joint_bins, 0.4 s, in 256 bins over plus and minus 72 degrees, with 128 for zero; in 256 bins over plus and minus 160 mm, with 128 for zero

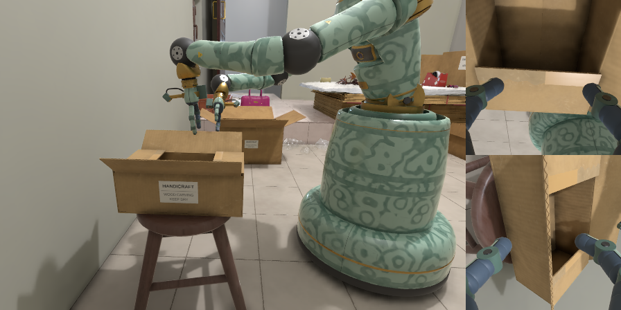R joints 72 19 -60 67 94 -58 -66, 534 36 453, 0 77 -64, 0 64 77, 40, tips 0 -26 97, 0 25 97. L joints 82 24 -49 55 54 -101 110, 569 196 475, -13 0 -99, 0 -100 0, 50, tips 0 31 96, 0 -30 97. Torso joints 6. Camera 460 829 613, 3 -95 -31, -100 -4 2

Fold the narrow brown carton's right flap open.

128 119 127 115 127 130 123 86 128 133 128 128 123 128 126 125 127 122 127 131 126 153 128 128 128 128 128 128 128
